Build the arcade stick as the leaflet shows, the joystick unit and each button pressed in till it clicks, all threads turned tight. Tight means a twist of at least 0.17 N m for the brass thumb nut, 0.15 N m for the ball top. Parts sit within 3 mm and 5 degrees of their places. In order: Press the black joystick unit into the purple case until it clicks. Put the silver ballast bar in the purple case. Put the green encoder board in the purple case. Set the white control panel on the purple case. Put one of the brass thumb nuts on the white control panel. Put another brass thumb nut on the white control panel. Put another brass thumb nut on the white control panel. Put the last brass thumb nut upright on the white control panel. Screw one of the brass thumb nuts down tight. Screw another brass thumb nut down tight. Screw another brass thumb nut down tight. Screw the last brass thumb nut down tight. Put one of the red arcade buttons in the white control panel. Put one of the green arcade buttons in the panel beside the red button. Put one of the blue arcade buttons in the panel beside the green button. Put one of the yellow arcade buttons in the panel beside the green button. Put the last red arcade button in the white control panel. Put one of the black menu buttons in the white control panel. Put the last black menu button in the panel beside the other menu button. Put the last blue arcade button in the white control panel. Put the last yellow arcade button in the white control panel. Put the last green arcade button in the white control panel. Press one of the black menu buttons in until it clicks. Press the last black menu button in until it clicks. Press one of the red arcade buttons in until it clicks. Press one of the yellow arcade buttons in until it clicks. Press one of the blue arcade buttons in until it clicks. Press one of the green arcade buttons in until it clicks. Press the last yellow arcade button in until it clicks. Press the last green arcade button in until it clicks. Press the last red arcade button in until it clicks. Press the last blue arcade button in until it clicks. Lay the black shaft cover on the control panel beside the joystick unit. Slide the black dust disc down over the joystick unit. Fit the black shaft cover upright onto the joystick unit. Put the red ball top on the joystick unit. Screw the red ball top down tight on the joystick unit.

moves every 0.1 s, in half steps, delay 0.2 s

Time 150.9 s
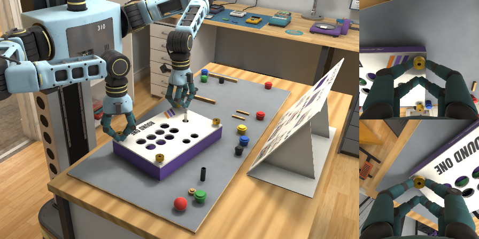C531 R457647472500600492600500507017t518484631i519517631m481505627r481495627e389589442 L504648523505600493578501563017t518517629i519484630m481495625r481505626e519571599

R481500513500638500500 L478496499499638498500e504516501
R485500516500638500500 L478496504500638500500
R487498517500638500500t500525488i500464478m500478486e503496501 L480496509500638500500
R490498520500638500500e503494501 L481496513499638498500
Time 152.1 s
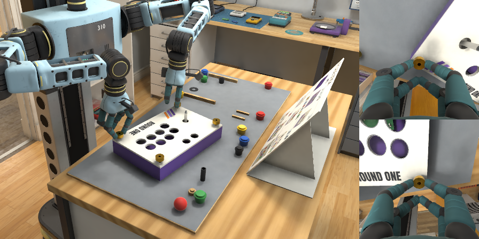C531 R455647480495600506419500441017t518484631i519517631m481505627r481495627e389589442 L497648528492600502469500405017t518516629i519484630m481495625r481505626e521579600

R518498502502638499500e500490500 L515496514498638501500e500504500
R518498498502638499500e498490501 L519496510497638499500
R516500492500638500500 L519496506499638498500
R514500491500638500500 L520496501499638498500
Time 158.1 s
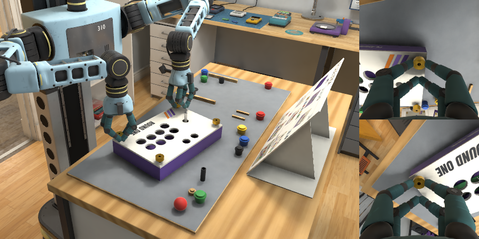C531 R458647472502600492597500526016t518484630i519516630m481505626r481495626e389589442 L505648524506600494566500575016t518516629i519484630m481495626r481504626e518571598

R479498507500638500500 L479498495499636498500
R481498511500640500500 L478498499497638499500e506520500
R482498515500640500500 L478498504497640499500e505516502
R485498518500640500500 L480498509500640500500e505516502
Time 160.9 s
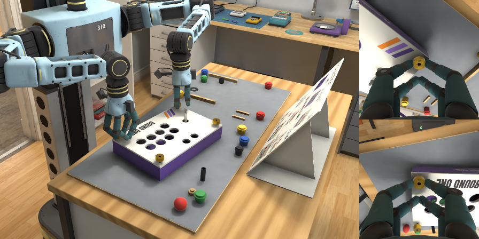C531 R460648473506600495565500576019t518482630i519518631m481506627r481494627e389585442 L506648526508600499508500600020t519518630i519482631m481493627r481506627e522583600

R499498503500500500500t500491501m500514503r500485503 Li500493500m500486503r500515503
Rt500496501i500504500m500513503r500486503 Lt500503501i500496500m500487503r500514503
R499498503500492500500m500509502r500491502 L497498503500492500500m500491502r500509502
R503500508500452500500m500506502r500495502 L497498510500452500500r500505501
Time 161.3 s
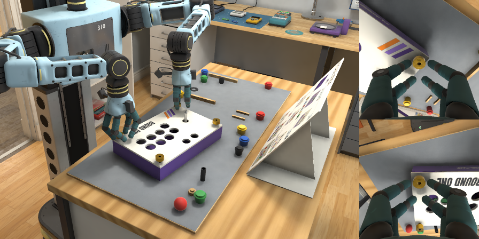C531 R461647473506600494566500575035t518474630i519525631m481518629r481482629e389585442 L506648526508600499509500600035t519526630i519475631m481482629r481518629e522583600

R505500513500406500500r500497501 L495500517500406500500r500503501
R505500519500374500500r500498501 L494500519500374500500m500498501e499496498
R501500521500362500500 L490500519500364500500t500501500e499492496
R497498522499360498500 L485498516500362500500e498492494
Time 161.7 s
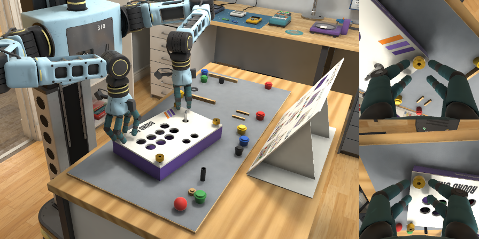C531 R461648475507600497535500594034t518475631i519526631m481525631r481476631e389586442 L505648528508600502473500596034t519525631i519475631m481476631r481524631e522583600

R493498522499360498500 L482498515500360500500e499496496
R488498519500360500500 L481498511501360502500e499498496
R485500516500360500500 L479500507501360502500e499496496
R483500512500360500500 L479500501500362500500e499494496
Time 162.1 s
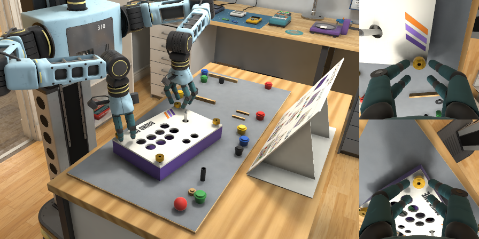C531 R461647479507600504450500587034t518475631i519526631m481525631r481475631e389587442 L503648531504600507409500541035t519526631i519475631m481474631r481525631e522582600

R480500509500360500500 L478498497500362500500e499496496
R479498506500360500500 L478498493500362500500e499496496
R477498502500360500500 L481498490501360502500e498492501
R480498497500362500500 L486500486501360502500
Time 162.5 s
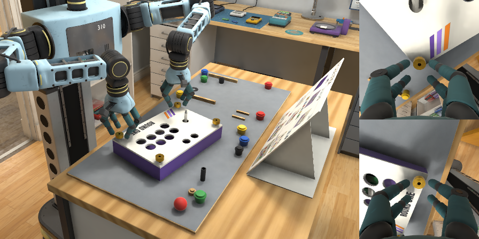C531 R458648481501600508401500517034t518475631i519526631m481525631r481475631e389588442 L499648531497600507410500457035t519526631i519475631m481474631r481525631e522581600

R480500492500362500500e502504499 L490498484500360500500
R483500489500360500500e504502501 L494498483500362500500
R484500486500360500500e503496501 L496500482500362500500
R489500483500360500500 L501500480501360502500
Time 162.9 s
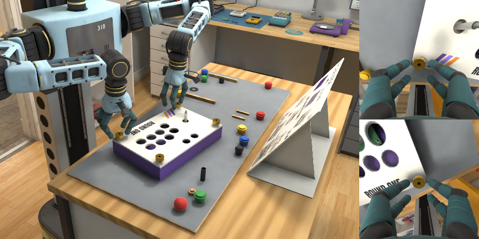C531 R454647480495600506423500436034t518475631i519526631m481525631r481475631e389589441 L497648528492600502475500403035t519526631i519475631m481474631r481525631e521579600

R493498481500360500500 L506498481501360502500
R499498479500360500500 L509498484501360502500e497484497
R502498482500360500500 L513498489500362500500e494480496
R507500483500360500500 L516498492500362500500e494480494
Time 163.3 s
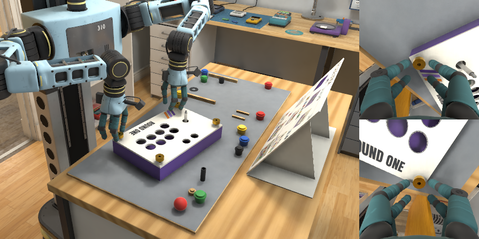C531 R453648476492600500501500400034t518475631i519526631m481525631r481475631e389589442 L497648524493600495558500419035t519526631i519475631m481474631r481525631e521577600

R510500486500360500500 L518500496500362500500e494482496
R515498488499360498500 L519500500500360500500e494482494
R516498492499360498500 L518498502500360500500e494482494
R518500496498360501500 L518498508500360500500e494482494
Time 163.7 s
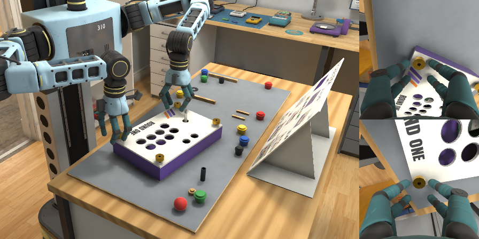C531 R454648473495600494577500437034t518475631i519526631m481525631r481475631e389589441 L501648522499600491600500492035t519526631i519475631m481474631r481525631e520573599

R519500500498368501500t500505500i500495500m500494500r500506500 L517498511500368500500t500495500i500505500m500506500r500494500e494482494
R513500502500406500500t500511500i500489500m500489500r500511500 L510500509500406500500t500489500i500511500m500512500r500489500
R507498502500448500500t500504500i500496500m500495499r500505499 L504500505500450500500t500489500m500511500
Rt500513496i500479493m500479492r500521492 L501498504500482500500t500492498i500512497m500513496r500487496
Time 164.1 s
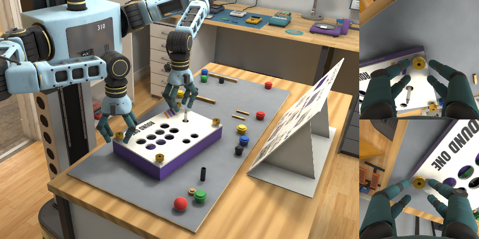C531 R458648472501600492599500515031t518477631i519524631m481523631r481477631e389590442 L504648524506600493573500569031t519524631i519476631m481477631r481523631e519570598

Rt500502499i500497499m500496499r500504499 L499498503t500482492i500528486m500528485r500472486
Rt500515494i500478491m500479491r500521491 Lt500472483i500542471m500539471r500461472
Rt500526487i500463478m500471481r500528482 Lt500471482i500544467m500535472r500466473
Rt500532481i500456468m500464472r500535472 Lt500470482i500545466m500532474r500468474
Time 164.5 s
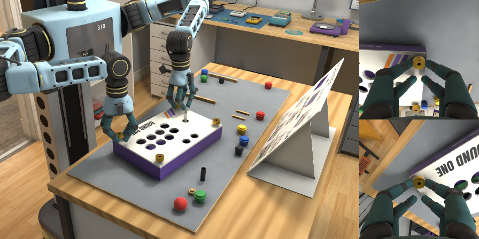C531 R458648472502600492596500530019t518482630i519518630m481510628r481490628e389590442 L505648524507600494562500578017t519516630i519483631m481494627r481505627e518570598

Rm500468474r500531475
Ri500457468r500531475
L498496501
hold
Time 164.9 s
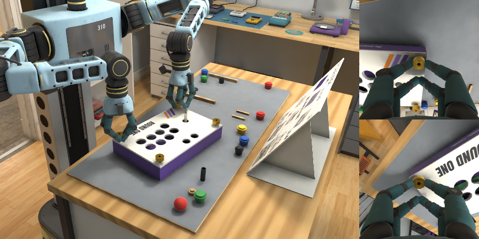C531 R458648472502600492596500529016t518484629i519516630m481505626r481495626e389590441 L505648524507600494563501578016t519515629i519483630m481495626r481505626e518570598

hold
R492498501500548500500 L492496496500548500500
R484498502500598500500 L487496492500596500500
R478498504500630500500 L480496492500628500500
R479498507500638500500e503492501 L477496495500636500500
R481498511500640500500 L477496500499640498500e504514499
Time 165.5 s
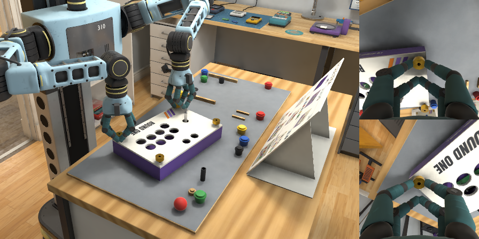C531 R457648472499600492600500494016t518484629i519516630m481505626r481495626e389590441 L504648523504600492586501551016t519515629i519483630m481495626r481505626e519573599

R482498515500640500500 L476496504499640498500
R485498518500640500500 L477496508499640498500
R488498521500640500500 L479496514500638500500
R493498522500640500500 L483496517500638500500
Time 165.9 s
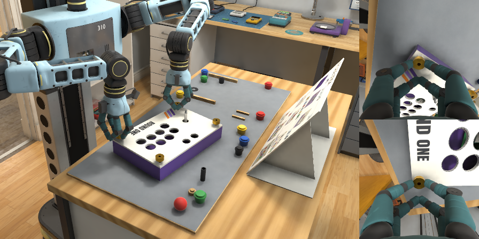C531 R453648474494600495559500420016t518484629i519516630m481505626r481495626e389589442 L500648522497600491594500467016t519516629i519483630m481495626r481505626e520576599

R497498522500640500500 L486496520499640498500e503514497
R504498522500640500500 L491496522499640498500e502506499
R507498521502640499500 L495496523499640498500
R511498517502640499500e498492501 L500496523499638498500
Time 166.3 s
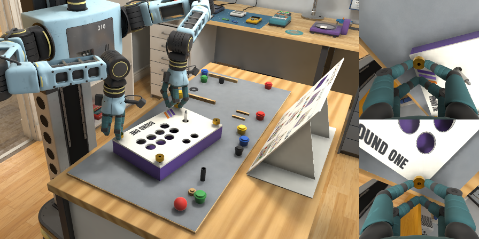C531 R453648477492600501476499403016t518484629i519516630m481505626r481495626e389589442 L497648525492600496535500407016t519516629i519483630m481495626r481505626e521578600

R514498514502640499500e498492501 L506496521499638498500
R517498511500640500500 L509496520499640498500
R517498507500640500500 L513496519500640500500
R518498502500640500500 L516496515498640501500e501504502
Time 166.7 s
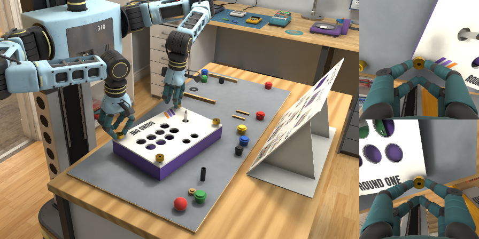C531 R455648480496600507410500456016t518484629i519516630m481505626r481495626e389588442 L497648529492600504451500413016t519516629i519484630m481495626r481505626e522580600

R518498498500640500500t501530483i500457467 L519496510497638499500
R517498494500640500500 L519496506497638499500
R516498490499640498500e501488502 L520496501499638498500
R512498485499640498500 L519496495500640500500
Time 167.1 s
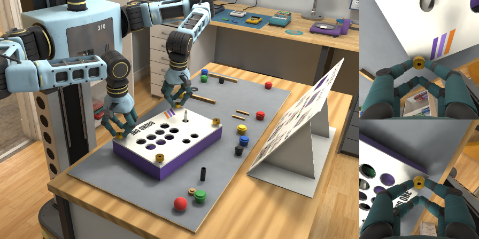C531 R459648480503600508409500541016t518484629i519516630m481505626r481495626e389588442 L500648531498600508402500481016t519516629i519484630m481495626r481505626e522582600

R507498483499640498500 L518496491498640501500e500500500
R504498482500640500500 L515496488498640501500t500471484i500545465
R500498481500640500500 L512496485497638499500
R495498481500640500500 L508496482497638499500
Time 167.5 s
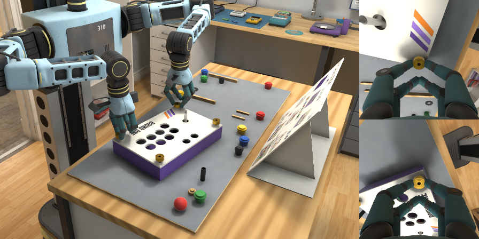C531 R462648478508600502473500596016t518484629i519516630m481505626r481495626e389586442 L504648530505600506423500563016t519516629i519484630m481495626r481505626e522582600

R492498484500634500500t500524489i500464478m500475483r500525483 L504496482500632500500t500477488i500537476m500526482r500475482
R492498488500596500500t500508497i500486495m500491495r500509495 L500496487500594500500t500492497i500514494m500509495r500491495e501502496
R494498496500552500500t500499500i500501500m500501500r500499500 L497496492500552500500t500501500i500499500m500499500r500501500e500494500
R496498499t500497500i500503500m500503500r500497500 L497496499t500503500i500497500m500497500r500503500e499496496
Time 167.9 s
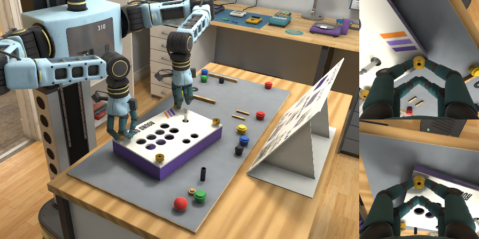C531 R461648474507600496554500584016t518484630i519516630m481505626r481495626e389586442 L506648527508600500495500600016t519516630i519484630m481495626r481505626e522584600

Rt500495500i500505500m500505500r500495500 Lt500504500i500495500m500495500r500505500
Rt500492500i500508500m500513502r500487502 Lt500508500i500492500m500487502r500513502
Rm500515503r500485503 Lt499508500m500486503r500515503
Rt500497501i500504501m500514504r500487504 Lt500504501i500496501m500487504r500514504
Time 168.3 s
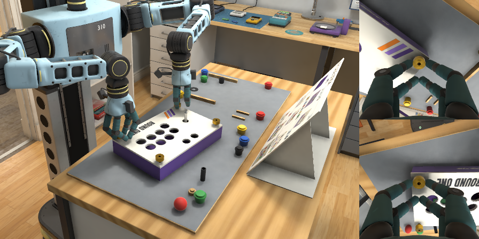C531 R460648473506600495565500576024t518479630i519520631m481509627r481491627e389586442 L506648526508600499509500600024t519520630i519480631m481491627r481509627e522583600

Rr500491503 Li500499500m500491503
Rt500500501m500505502 Lt500499501r500505502
Rr500497501 L499500503m500497501r500503501
Rm500502500 Lm500498500
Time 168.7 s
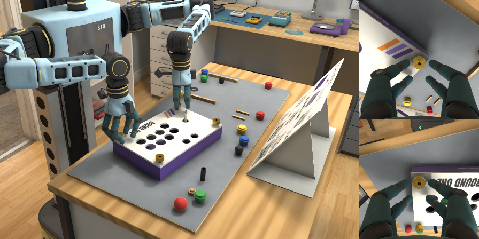C531 R461648473506600495565500576034t518475631i519526631m481523631r481477631e389586442 L506648526508600499509500600035t519526631i519475631m481477631r481523630e522583600

hold
Rr500499500
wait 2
R503498508500452500500 L499500509500452500500
R505498515500404500500e503496501 L497500516500404500500
R505498519500370500500 L492500520500370500500
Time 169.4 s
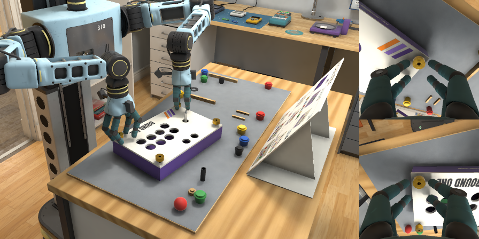C531 R461648473506600495564500577035t518474631i519525632m481525631r481475631e389586442 L506648527508600499507500600034t519525631i519475631m481475631r481525631e522583600

R501498521499362498500 L490498519500362500500e499492496
R497500522499360498500 L485498518500362500500e499494496
R493500522500360500500 L484498514500362500500e498494494
R488500519500360500500 L481500511501360502500e499496496
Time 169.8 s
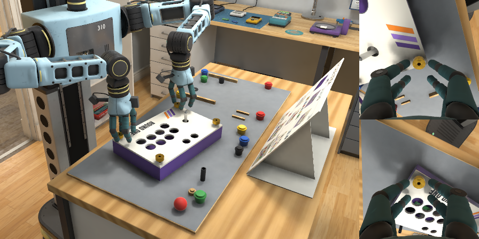C531 R462648477508600501491500600035t518474631i519525632m481526631r481475631e389586442 L505648530506600505435500576034t519525631i519475631m481475631r481525631e522582600

R486498516500362500500 L479500506501360502500e499494496
R481500513500362500500 L477500502501360502500
R480500509500360500500 L478498497502362499500
R479498506500360500500 L481498494502362499500
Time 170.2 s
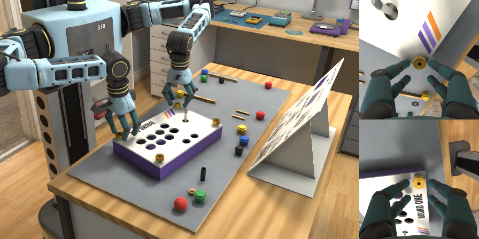C531 R460648480505600507418500557035t518474631i519525632m481526631r481475631e389587442 L501648531500600508400500499034t519525631i519475631m481475631r481525631e522582600

R477498502500360500500 L483498489500362500500e497490499
R480500497500360500500 L484498486500360500500
R480500492500360500500e500498500 L488500485501360502500
R483498489500360500500 L493498481500360500500
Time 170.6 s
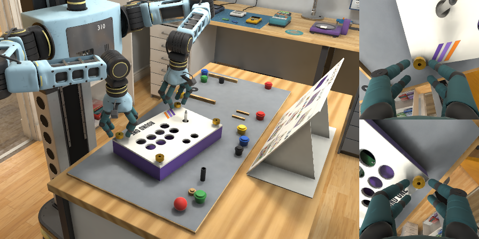C531 R456648481497600508404500473035t518474631i519525632m481526631r481475631e389589442 L498648530494600505436500423034t519525631i519475631m481475631r481525631e522580600

R486498486500362500500 L498500482500362500500
R489498483500362500500 L501498480500362500500e497484499
R493500481500360500500 L505498483500362500500
R498500482500360500500 L509498484500360500500
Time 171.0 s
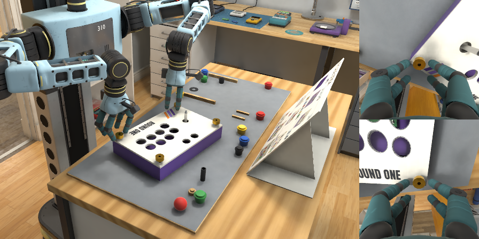C531 R453648478492600503458500409035t518474631i519525632m481526631r481475631e389589442 L497648526492600498518500402034t519525631i519475631m481475631r481525631e521579600

R502500482500360500500 L512500487500360500500
R507498483500360500500e500496500 L516500490500360500500
R511498483500360500500 L518500496501360502500
R515498488500360500500 L519498500500362500500e494478496
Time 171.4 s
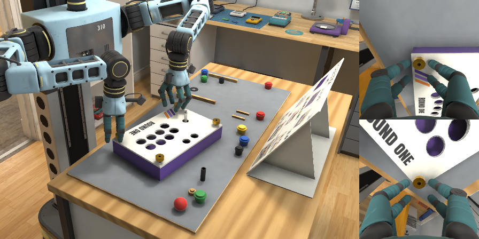C531 R453648474493600497543500410035t518474631i519525632m481526631r481475631e389590441 L499648523496600493587500451034t519525631i519475631m481475631r481525631e520576599

R516500492498362501500 L520498503500362500500e494480496
R518500496500362500500 L518498508500362500500e492478495
R517500500500368500500t500506500i500493499m500494500r500506500 L515500512500368500500t500494500i500505500m500506500r500494500e494482494
R513498502499406498500t500505499i500494498m500495499r500505499 L510498509500406500500t500496499i500504499m500504499r500495499
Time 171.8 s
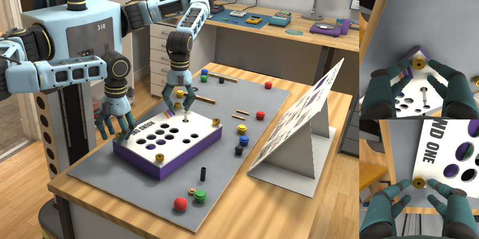C531 R456648472498600492597500475035t518474631i519525632m481526631r481475631e389589442 L503648523503600492594500535034t519525631i519475631m481475631r481525631e519573599

R505498502499448498500t500514496i500478492m500479493r500521493 L504498505500448500500t500486495i500521493m500521493r500479492
Rt500505500i500495500m500495500r500505500 Lt500495500i500504500m500504500r500495500
Rt500500501i500503501m500498501r500503501 Lt500498501i500499501m500502501r500498501
Rt500497501m500502503r500498503 L499498503t500504501i500496501m500498503r500502503
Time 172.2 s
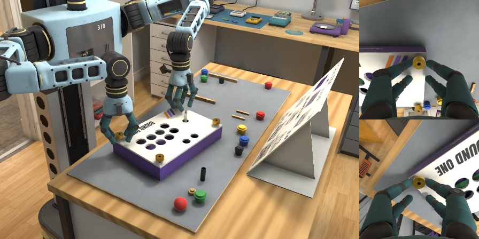C531 R458648472503600492596500528020t518482630i519518630m481515629r481485629e389590441 L505648524506600494563500578020t519518629i519482629m481485629r481515628e519571598

Rt500509497i500485495m500489496r500511496 Lt500495499i500509498m500506499r500494499
Rt500523490i500466483m500469483r500531483 Lt500482492i500528487m500526487r500475487
Rt500532482i500454468m500459468r500541468 Lt500470484i500542473m500539472r500461472
R496498501500518500500m500467473r500533473 L496500501500518500500t500470482i500544468m500536471r500464471
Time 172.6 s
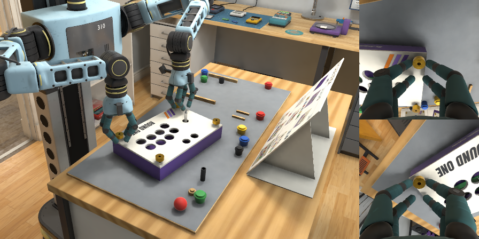C531 R458648472503600492596500529020t518482630i519518630m481511629r481489629e389590441 L505648524506600494562500578021t519518630i519481630m481487630r481512630e519571598

R489498500500562500500t500531482i500456467m500468474r500533473 L492498496500562500500t500470482i500544468m500532474r500468474
R484498502500606500500 L485498493500604500500t500471483
R481498505500630500500i500456467 L480498492499630498500
R479498507500638500500t500530483e504496501 L478498497499638498500e505516502
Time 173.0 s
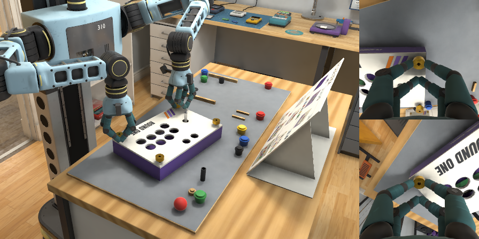C531 R457648472501600492600500507016t518484629i519517630m481505626r481495627e389590441 L504648523505600493578500562016t519515629i519483630m481495626r481504626e519573599

R481498511500640500500e504494501 L477498502500640500500e504516501
R484498514500640500500 L479498506500640500500e505516502
R487498517501640502500 L481498511500640500500e505516502
R490498520501640502500 L482498515498638501500e504514505
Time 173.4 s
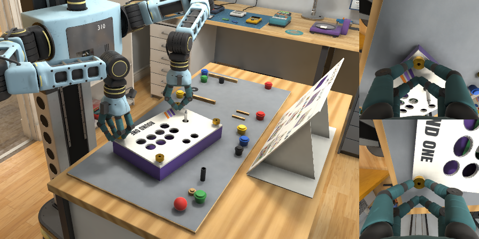C531 R454648473495600494571499429016t518484630i519516630m481505626r481496627e389589441 L500648522498600492598500482016t519515629i519483630m481495626r481504626e520576599

R495498521500640500500 L485498518498638501500
R499498522500640500500 L488498521499640498500
R503498520500640500500 L494498524499640498500
R507498519502640499500e498494501 L498498524499640498500
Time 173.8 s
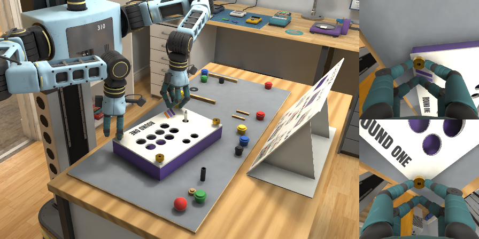C531 R453648477492600500491500400016t518484630i519516630m481505626r481496627e389590442 L497648524492600495550500413016t519515629i519483630m481495626r481504626e521578600

R511498517502640499500 L502498525500638500500
R514498514500640500500 L508498523499638498500e502508499
R517498511500640500500 L511498519499638498500e502506499
R519498506500640500500 L515498518497640499500e500502500
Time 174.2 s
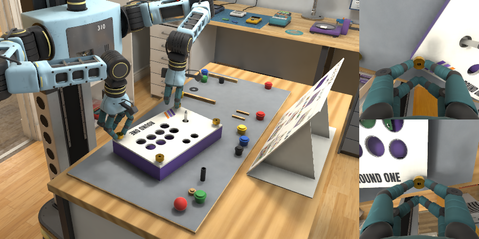C531 R455648480495600507418500443016t518484630i519516630m481505626r481496627e389589442 L497648528492600503465500406016t519516629i519484630m481495626r481504626e522581600

R520498501500640500500 L518498515500640500500e501502502
R518498498500640500500 L520498510500638500500e501502502
R516498492499640498500 L521498505500638500500
R513498489499640498500 L521498499497638499500
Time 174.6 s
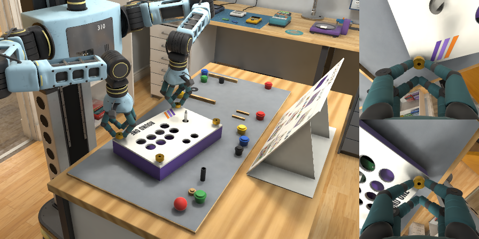C531 R458648481502600508403500526016t518484630i519516630m481505626r481496627e389588442 L499648531497600508406500467016t519516629i519484630m481495626r481504626e522581600

R512498485499640498500 L519498495497640499500
R507498485500640500500 L518498491499640498500e501506497
R504498482500640500500 L514498486500640500500e501502496
R500498481500640500500 L511498483500638500500e501502496
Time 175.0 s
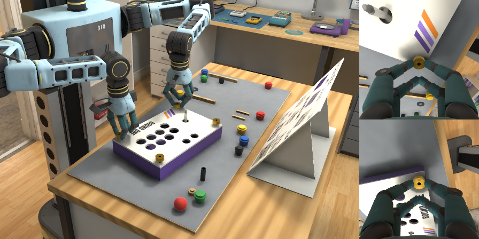C531 R461648478508600503458500591016t518484630i519516630m481505626r481496627e389587442 L503648531504600506414500551016t519516629i519484630m481495626r481504626e522583600

R493498481500640500500 L508498482500638500500e501500502
R493498486499624498500t501519491i499470483m500479486r500521486 L505498483497622499500t500481492i500530484m500521487r500479487
R493498492499582498500t500503499i500494498m500496498r500504498 L500498489499582498500t500497499i500506498m500504498r500496498
R497498497500540500500t500498500i500502500m500502500r500498500 L499498496500540500500t500502500i500498500m500498500r500502500
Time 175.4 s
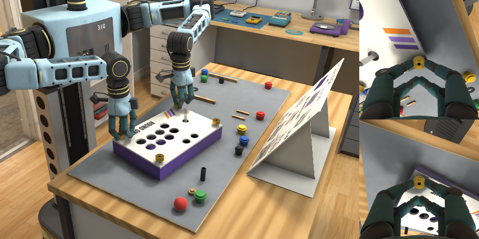C531 R461648474507600497542500591016t518484630i519516630m481505626r481496627e389586442 L506648528508600501482500598016t519516629i519483630m481495626r481504626e522583600

Rt500497500i500504500m500504500r500496500 Lt500504500i500496500m500496500r500504500
Rt500493500i500507500m500511501r500489501 Lt500507500i500493500m500489501r500511501
Rt500491501i500508501m500514503r500486503 L498500501500500500500t500509501i500492500m500487503r500514503
Rt500493501i500505500m500514503r500486503 Lt500505501i500495500m500486503r500514503
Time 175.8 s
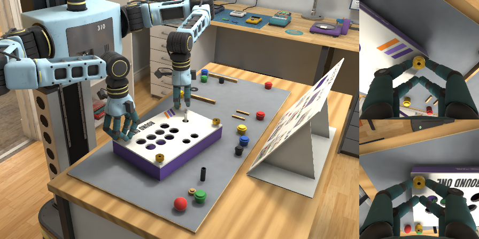C531 R461648473507600495565500576022t518481630i519519630m481508627r481492627e389586442 L506648527508600499509500600023t519519630i519480630m481492627r481508627e522583600

Rt500498501m500510503r500489503 Li500498501m500490503r500511503
R499500503500482500500i500501500m500507502e503494501 L499498504500482500500m500493502r500507502
R503500509500438500500r500496501 L498498511500438500500
R504498516500396500500 L495498517500394500500
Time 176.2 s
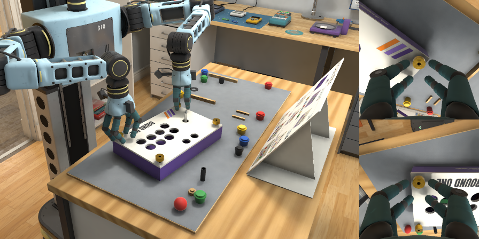C531 R461648473507600495564500577035t518474631i519525631m481522630r481478630e389586442 L506648526508600499508500600035t519525631i519474631m481478630r481522630e522583600

R503498520500370500500t501500500 L492500520500370500500r500502500
R499498522499362498500r500499500 L488500519500362500500m500499500
R497500522499360498500e502504499 L485500516500362500500r500501500e497492499
R492500520499360498500e503502501 L481498513500360500500
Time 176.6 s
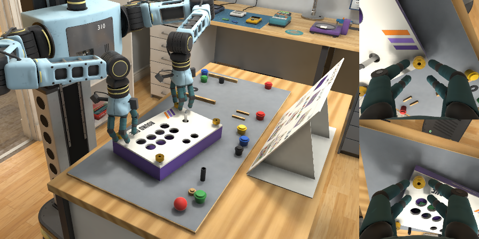C531 R462648476508600500506500600035t518474631i519526631m481525631r481475631e389587442 L505648529507600504448500585035t519525631i519475631m481475631r481525631e522583600

R487500517500360500500 L480498509501360502500
R485498516500360500500 L479498506501360502500
R481498513500362500500 L479500501501362502500
R480498509500362500500 L480500497502362499500
